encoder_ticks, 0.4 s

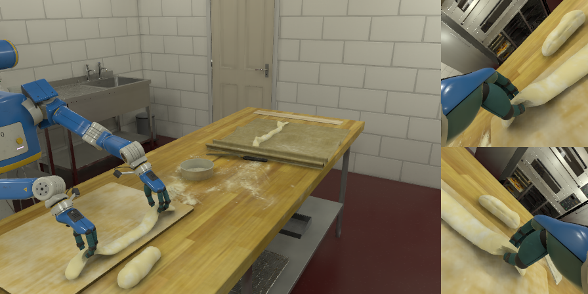R joints 63 32 -43 53 41 -58 31, 805 -202 63, 7 0 -100, 100 -3 7, 15, tips 15 26 123, 21 55 125, 4 57 125. L joints 67 17 -31 41 28 -58 25, 819 108 63, 7 1 -100, -100 3 -7, 17, tips 15 -29 124, 21 -60 125, 4 -62 125. Torso joints 649. Base. Camera 1650 -832 739, -48 81 -34, 86 51 -1
2766,2416,1563,2650,2513,1391,2396,15,15,26,123,21,55,125,4,57,125,2809,2239,1696,2515,2368,1386,2334,17,15,-29,124,21,-60,125,4,-62,125,649,0,0,2048

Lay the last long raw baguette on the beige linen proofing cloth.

2845,2415,1557,2670,2532,1361,2401,0,16,35,122,20,49,123,4,53,123,2851,2269,1716,2585,2376,1335,2329,0,16,-38,122,21,-53,123,4,-57,124,649,0,0,2048
